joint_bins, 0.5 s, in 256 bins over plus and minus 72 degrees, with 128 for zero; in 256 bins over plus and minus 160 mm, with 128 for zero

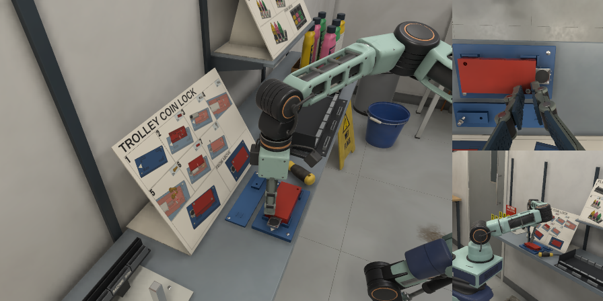R joints 52 73 85 94 107 -83 -136, 557 -46 56, 1 1 -100, 6 100 1, 15. Torso joints 305. Camera 585 472 615, 11 -78 -61, -99 -12 -3

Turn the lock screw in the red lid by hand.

128 133 132 127 124 124 78 27 129
